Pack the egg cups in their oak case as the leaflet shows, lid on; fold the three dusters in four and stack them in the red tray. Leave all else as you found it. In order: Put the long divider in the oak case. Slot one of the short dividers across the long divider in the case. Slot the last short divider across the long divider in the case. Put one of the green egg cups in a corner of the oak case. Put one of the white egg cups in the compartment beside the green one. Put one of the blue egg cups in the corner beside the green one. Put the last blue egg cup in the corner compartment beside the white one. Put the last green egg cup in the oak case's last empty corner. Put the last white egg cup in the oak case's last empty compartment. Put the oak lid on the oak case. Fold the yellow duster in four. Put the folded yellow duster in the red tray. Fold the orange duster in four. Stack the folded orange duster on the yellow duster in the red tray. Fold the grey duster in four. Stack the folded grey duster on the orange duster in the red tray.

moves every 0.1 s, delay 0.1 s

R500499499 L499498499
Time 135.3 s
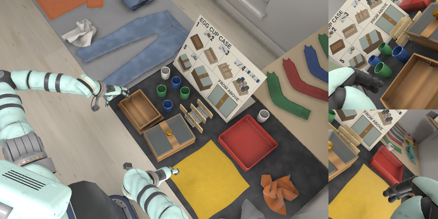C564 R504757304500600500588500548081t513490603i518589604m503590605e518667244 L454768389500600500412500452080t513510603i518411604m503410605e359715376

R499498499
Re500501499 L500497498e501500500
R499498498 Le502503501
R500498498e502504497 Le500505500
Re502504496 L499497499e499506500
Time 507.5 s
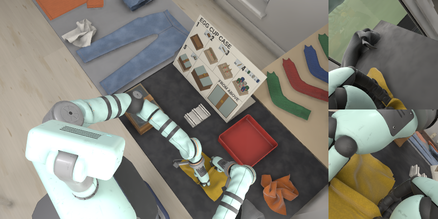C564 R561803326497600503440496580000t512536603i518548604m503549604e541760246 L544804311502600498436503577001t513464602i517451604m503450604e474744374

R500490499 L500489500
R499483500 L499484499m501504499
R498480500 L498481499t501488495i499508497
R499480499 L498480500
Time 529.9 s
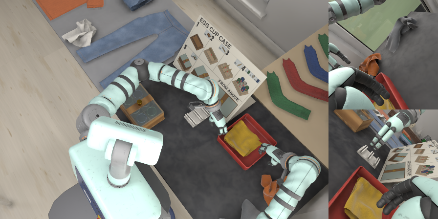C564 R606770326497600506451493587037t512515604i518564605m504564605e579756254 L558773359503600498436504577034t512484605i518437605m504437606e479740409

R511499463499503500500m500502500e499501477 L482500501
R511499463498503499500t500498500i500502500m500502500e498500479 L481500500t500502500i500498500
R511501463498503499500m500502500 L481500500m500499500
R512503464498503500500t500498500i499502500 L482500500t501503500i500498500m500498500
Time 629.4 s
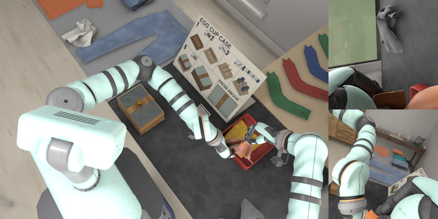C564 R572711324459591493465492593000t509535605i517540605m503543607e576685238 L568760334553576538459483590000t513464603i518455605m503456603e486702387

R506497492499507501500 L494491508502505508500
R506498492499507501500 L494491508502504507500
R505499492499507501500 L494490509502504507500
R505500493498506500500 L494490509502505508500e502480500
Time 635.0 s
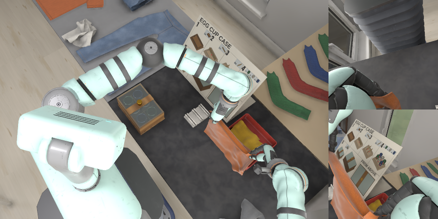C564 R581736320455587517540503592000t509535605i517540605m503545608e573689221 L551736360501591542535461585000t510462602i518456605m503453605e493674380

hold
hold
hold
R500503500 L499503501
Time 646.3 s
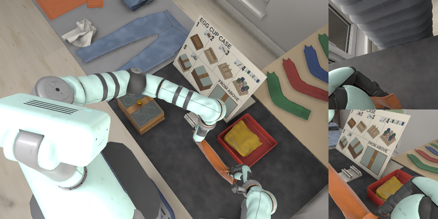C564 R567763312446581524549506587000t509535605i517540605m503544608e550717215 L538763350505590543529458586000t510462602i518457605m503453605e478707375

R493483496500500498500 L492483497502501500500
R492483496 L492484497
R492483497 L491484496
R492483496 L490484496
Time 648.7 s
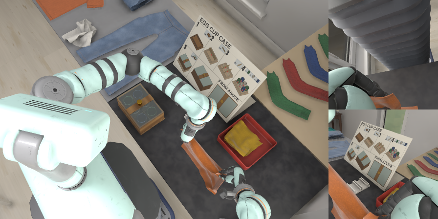C564 R555741304448582525549505587000t509535605i517540605m503544608e551705201 L526741343505589545530456584000t510462602i518457605m503453605e476695387

hold
hold
hold
hold
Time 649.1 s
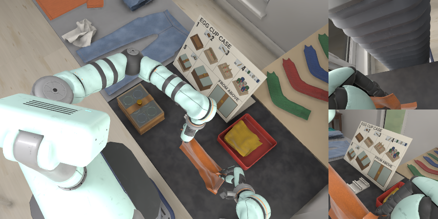C564 R555741304448582525549505587000t509535605i517540605m503544608e551705201 L526741343505589545530456584000t510462602i518457605m503453605e476695387

hold
hold
hold
hold
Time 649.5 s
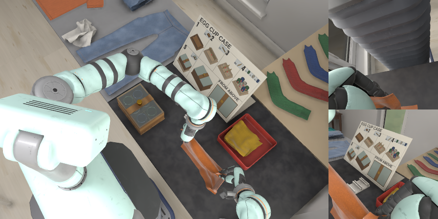C564 R555741304448582525549505587000t509535605i517540605m503544608e551705201 L526741343505589545530456584000t510462602i518457605m503453605e476695387

hold
hold
hold
hold
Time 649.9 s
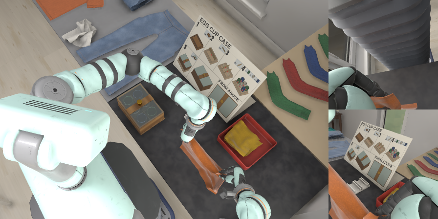C564 R555741304448582525549505587000t509535605i517540605m503544608e551705201 L526741343505589545530456584000t510462602i518457605m503453605e476695387

hold
hold
hold
hold
hold
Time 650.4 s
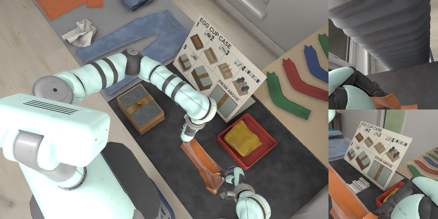C564 R555741304448582525549505587000t509535605i517540605m503544608e551705201 L526741343505589545530456584000t510462602i518457605m503453605e476695387

hold
hold
R498503500 L497504499
R496508499 L496509498e497511496
R496512498 L496513498e496513495
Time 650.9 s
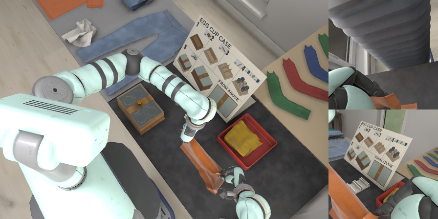C564 R555742304448582525549505587000t509535605i517540605m503544608e551705201 L525742343505589545530456584000t510462602i518457605m503453605e476695386

R496515498 L496515498500500500500e496513495
R496515499 L497515499
R497514499 L498514500500501500500
R499512500 L498512501
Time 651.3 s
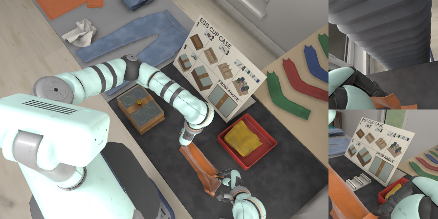C564 R554748304448582525549505587000t509535605i517540605m503544608e548708201 L524748342505589545530456584000t510462602i518457605m503453605e474701384

R500510501500501499500 L500510501
R504508504501502498500 L504508504
R508507507502502498500 L508507508501500499500
R511506509501503498500 L511507510501500498500
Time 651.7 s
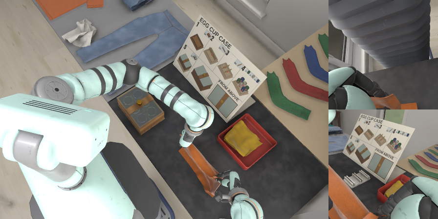C564 R555754305450582527551503586000t509535605i517540605m503544608e547712203 L526754343505589545531456584000t510462602i518457605m503453605e474704382

R512506510501503497500 L511507510501501498500
R511507509502503497500 L510507509501501498500
R509509507 L509508508501500498500
R507510506501502498500 L507510507501500498500
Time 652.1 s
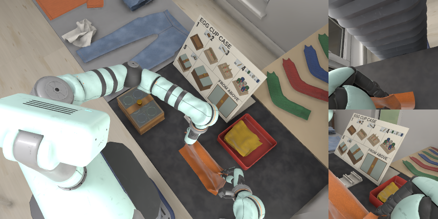C564 R560757309453583530554500584000t509535605i517540605m503544608e546715206 L531757347507589546531454583000t510462602i518457605m503453605e475705380

R507510506501503497500 L507511506
R507511506501503497500 L507511506501501498500
R507511506502502498500 L507511506502501498500
R507511505502502498500e494510509 L507512506
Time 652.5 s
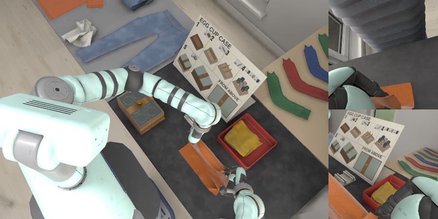C564 R564763311456584533557497582000t509535605i517540605m503544608e545718209 L535763350509588547531453583000t510462602i518457605m503453605e476707378

R507512505501503498500 L506512506501500499500
R506512505501503498500 L506511506501500498500
R506511506501502497500 L506511506
R506511506501502497500 L506512506501500498500
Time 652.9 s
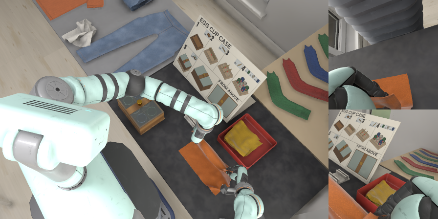C564 R568769314459584537559494580000t509535605i517540605m503544607e543722213 L538769352510587549530451582000t510462602i518457605m503453605e477709374

R506511505501503498500 L506512506
R506512505501503498500 L506512506501501498500
R506512505501502498500 L505512505
R506512505501502498500 L505512505501500498500
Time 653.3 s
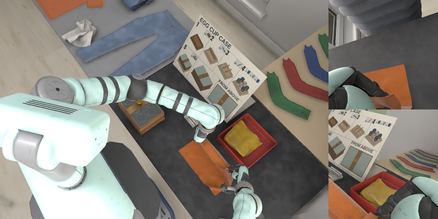C564 R571775317463584540562490578000t509535605i517540605m503544607e542725217 L542775355512586550530449581000t510462602i518457605m503453605e478710371

R506511504501502498500 L505511505
R504509504501502498500 L504508504501501499500
R502506502 L502505502501501499500
R501502501500501499500 L500502501
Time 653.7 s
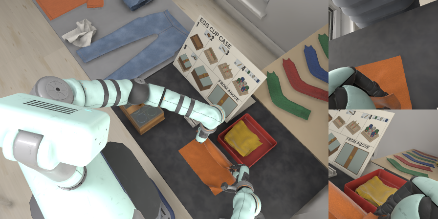C564 R574780319466584542563487576000t509535605i517540605m503544607e541727221 L545780357513585550530448580000t510462602i518457605m503453605e480711367

hold
hold
hold
hold
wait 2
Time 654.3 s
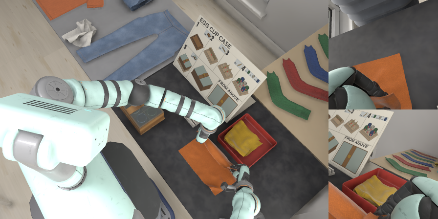C564 R574781319467584542564487576000t509535605i517540605m503544607e540727221 L545781357514585551529447580000t510462602i518457605m503453605e481711366

hold
R497500499501501499500 L497501499500500499500
R495502497502502498500 L495503498501500499500
R493504495502503497500 L492505496501500498500
R492506494502504496500 L491506495501500497500
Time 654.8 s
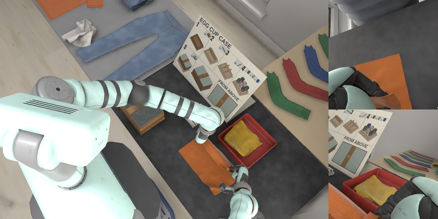C564 R573782318469584545565484574000t509535605i517540605m503544607e539728220 L544782357515584552529446579000t510462602i518457605m503453605e480712367

R491507494503504496500 L490507495502500498500
R491507494503504496500 L490507494502501498500
R491507493502505496500 L491508494502501498500
R491507493502505497500 L491508495501501498500
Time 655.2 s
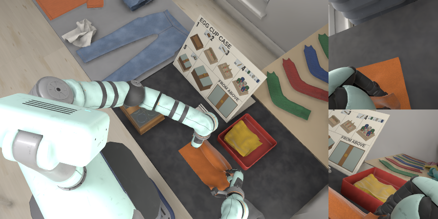C564 R570786316477584550568478569000t509535605i517540605m503544607e532731217 L540786354518582554527443578000t510462602i518456605m503453605e476715368

R491507494503504497500 L490507494501501498500
R491507494503504496500 L490507494502500497500
R490507494503505496500 L490507494502500497500
R490507494503505496500 L490507494501501498500
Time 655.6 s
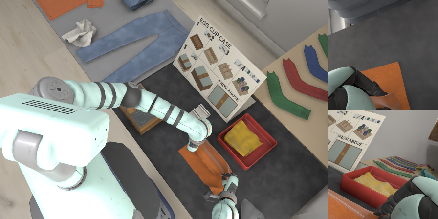C564 R567790313485582554572471564000t509535605i517540605m503544607e524735215 L537790351521580556526440576000t510462602i518456605m503453605e472718368

R490507493502504496500 L491507495501501498500
R491508493502504496500 L491508495502500498500
R491508494502504497500 L491508495502500498500
R491508494502504497500 L491508495501501498500
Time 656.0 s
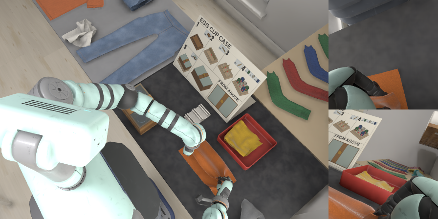C564 R563794310493581558574465558000t509534605i517540605m503544607e517737214 L533794349524578558525438574000t510462602i518456605m503453605e469721368

R492508494502503497500 L491508495501501498500
R492507494502503498500 L492507495
R493505496502503498500 L493506496501500499500
R495504497501502498500 L495504498
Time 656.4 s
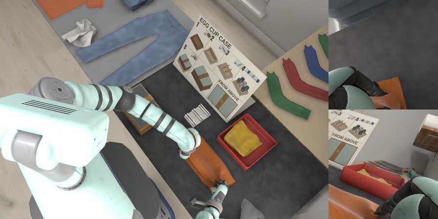C564 R560797308499579561575461553000t509534605i517539605m503544607e513738213 L530798346526577559524436573000t510462602i518456605m503453605e467723367

L497501499
hold
hold
hold
R499500499t506519493i500490496m501491495 L498500500t504491496i499509496
